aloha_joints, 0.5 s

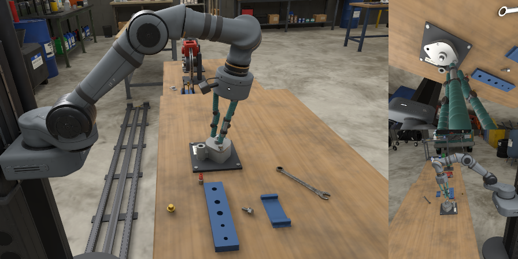R joints 41 -46 40 63 -28 106 -97, 566 -45 107, -19 9 -98, 90 -38 -21, 21. Torso joints 718. Base. Camera 438 -808 525, 6 89 -46, 100 -8 -3
[0.723, -0.799, 0.693, 1.102, -0.489, 1.857, -1.696, 0.16, 0.718, 0.000, 0.000, 0.000]

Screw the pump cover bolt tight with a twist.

[0.878, -1.072, 0.564, 1.356, -0.413, 1.436, -2.179, 0.16, 0.718, 0.000, 0.000, 0.000]
